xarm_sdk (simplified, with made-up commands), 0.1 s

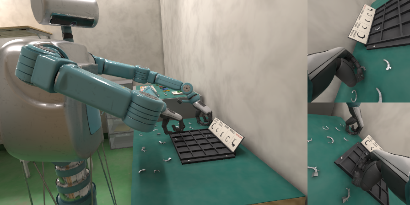R 477 -5 28, 0 1 -100, 100 5 0, 5, tips 18 32 107, 18 61 108, 6 43 72. L 671 138 -3, 0 0 -100, -71 70 0, 0, tips 17 -38 107, 19 -54 108, 6 -43 74. Base. Camera 338 -770 372, 7 97 -23, 99 -9 -8
right.set_servo_cartesian([477.5, -5.2, 27.7, -179.9, -0.3, 93.0])
right.set_gripper_position(44)
right.move_thumb(18.0, 32.3, 106.6)
right.move_index(18.5, 61.4, 108.2)
right.move_middle(6.4, 43.2, 72.3)
left.set_servo_cartesian([671.1, 137.7, -3.5, -179.8, 0.0, -134.8])
left.set_gripper_position(0)
left.move_thumb(17.3, -38.4, 107.2)
left.move_index(18.8, -53.5, 108.4)
left.move_middle(6.4, -43.3, 73.9)
base.move(0.0, 0.0, 0.0)

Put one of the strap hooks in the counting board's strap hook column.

right.set_servo_cartesian([455.1, 33.2, 39.8, -179.9, -0.3, 100.2])
right.set_gripper_position(42)
right.move_thumb(18.0, 32.6, 106.7)
right.move_index(18.5, 61.3, 108.1)
right.move_middle(6.4, 43.2, 73.6)
left.set_servo_cartesian([670.0, 138.7, -5.7, -180.1, 0.0, -134.9])
left.move_thumb(18.4, -41.1, 104.1)
left.move_index(19.8, -50.1, 105.3)
left.move_middle(6.4, -43.3, 70.9)
base.move(0.0, 0.2, 0.0)
